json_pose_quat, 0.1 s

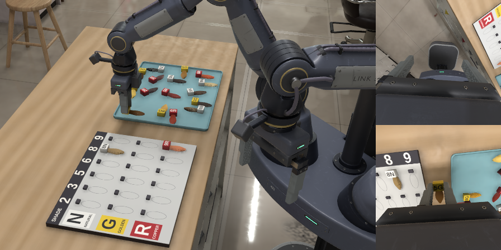R 366 -513 925, -1 -1 -100, -74 -67 1, 23. L 432 109 1153, 0 0 -100, 0 -100 0, 110. Camera 952 540 1748, -49 -63 -59, -80 59 3
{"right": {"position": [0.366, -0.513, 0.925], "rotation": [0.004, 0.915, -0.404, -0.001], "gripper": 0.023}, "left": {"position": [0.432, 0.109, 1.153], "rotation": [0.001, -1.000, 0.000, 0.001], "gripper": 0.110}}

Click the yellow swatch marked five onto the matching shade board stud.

{"right": {"position": [0.403, -0.458, 0.926], "rotation": [0.002, 0.915, -0.404, -0.001], "gripper": 0.000}, "left": {"rotation": [0.000, -1.000, 0.000, 0.001]}}
